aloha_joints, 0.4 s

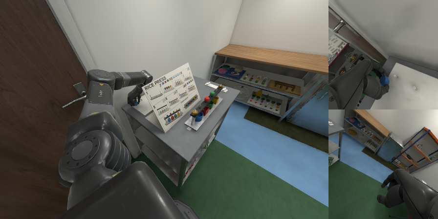R joints 102 68 -61 101 -100 94 -150, 474 -368 360, 0 0 -100, 100 0 0, 12, tips 14 28 125, 15 66 126, 6 43 74, -10 41 66, -22 39 60. L joints 100 76 -122 60 81 -98 142, 299 700 45, 0 0 -100, 92 -38 0, 19, tips 15 -30 123, 24 -65 125, 5 -65 124, -9 -40 59, -21 -39 54. Torso joints 266. Base. Head 50 41. Camera 77 66 561, 44 58 -68, 77 -64 -5
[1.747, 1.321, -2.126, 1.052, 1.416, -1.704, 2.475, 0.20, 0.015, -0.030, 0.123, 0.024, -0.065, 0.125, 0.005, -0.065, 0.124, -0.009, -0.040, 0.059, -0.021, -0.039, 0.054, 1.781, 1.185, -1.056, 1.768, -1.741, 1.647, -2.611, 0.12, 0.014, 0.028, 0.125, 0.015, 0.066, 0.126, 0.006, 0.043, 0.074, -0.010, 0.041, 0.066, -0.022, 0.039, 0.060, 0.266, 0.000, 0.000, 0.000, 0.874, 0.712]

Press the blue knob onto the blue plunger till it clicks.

[1.772, 1.331, -2.113, 1.062, 1.397, -1.735, 2.468, 0.05, 0.017, -0.056, 0.113, 0.022, -0.051, 0.121, 0.005, -0.053, 0.119, -0.010, -0.042, 0.057, -0.021, -0.041, 0.052, 1.781, 1.185, -1.056, 1.768, -1.740, 1.647, -2.611, 0.12, 0.015, 0.028, 0.125, 0.015, 0.066, 0.126, 0.006, 0.043, 0.074, -0.010, 0.041, 0.066, -0.021, 0.039, 0.059, 0.266, 0.000, 0.000, 0.000, 0.872, 0.712]
